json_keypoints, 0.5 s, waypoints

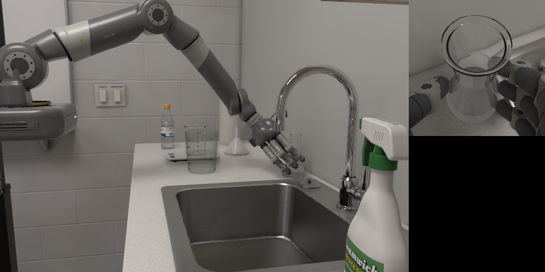R 871 62 965, 63 -31 -71, -44 -90 0, 59, tips 0 -45 176, 30 23 178, 0 37 178, -30 37 178. Camera 369 -994 1229, 18 97 -16, 98 -18 0
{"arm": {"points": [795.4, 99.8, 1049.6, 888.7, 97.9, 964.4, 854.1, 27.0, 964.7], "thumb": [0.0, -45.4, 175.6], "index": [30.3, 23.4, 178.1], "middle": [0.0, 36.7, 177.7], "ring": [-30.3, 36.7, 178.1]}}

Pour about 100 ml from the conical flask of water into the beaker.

{"arm": {"points": [795.1, 99.8, 1049.7, 884.9, 90.7, 964.5, 857.3, 34.3, 964.8], "thumb": [0.0, -20.9, 170.6], "index": [30.3, 11.0, 173.8], "middle": [0.0, 25.4, 175.7], "ring": [-30.3, 23.1, 175.0]}}
